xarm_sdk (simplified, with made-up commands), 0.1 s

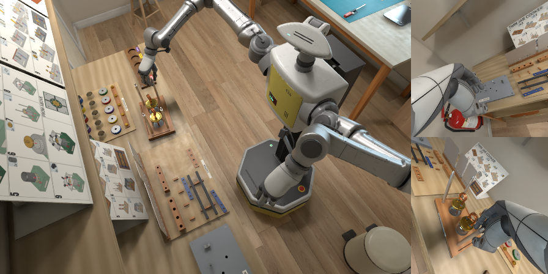R 582 -501 1033, 0 -1 -100, 85 52 -1, 18, tips 16 33 134, 26 68 135, 6 68 135, -11 44 71. L 426 360 1255, 0 0 -100, -96 -26 0, 35, tips 14 -25 134, 26 -77 136, 7 -77 135, -11 -43 71. Base. Camera 659 554 2061, -15 -50 -85, -90 42 -8
right.set_servo_cartesian([581.5, -500.9, 1033.0, -179.6, 0.4, 121.3])
right.set_gripper_position(151)
right.move_thumb(15.7, 33.1, 133.7)
right.move_index(26.0, 67.9, 135.1)
right.move_middle(6.5, 67.6, 135.1)
right.move_ring(-11.0, 43.6, 71.2)
left.set_servo_cartesian([426.2, 360.4, 1254.7, -179.9, -0.2, -74.6])
left.set_gripper_position(291)
left.move_thumb(14.4, -25.1, 134.3)
left.move_index(25.8, -76.8, 135.7)
left.move_middle(7.3, -76.7, 135.2)
left.move_ring(-10.7, -43.4, 71.2)
base.move(0.0, 0.0, 0.0)

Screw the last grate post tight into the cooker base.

right.set_servo_cartesian([582.0, -499.3, 1033.9, -179.8, -0.1, 144.8])
right.set_gripper_position(154)
right.move_thumb(15.9, 33.2, 133.7)
right.move_index(25.3, 68.5, 135.1)
right.move_middle(6.5, 66.8, 135.4)
right.move_ring(-11.0, 43.9, 70.9)
left.set_servo_cartesian([426.1, 360.5, 1254.8, -179.9, -0.2, -74.6])
left.set_gripper_position(288)
left.move_thumb(13.8, -25.1, 134.3)
left.move_index(25.8, -75.9, 135.6)
left.move_ring(-10.6, -43.4, 71.3)
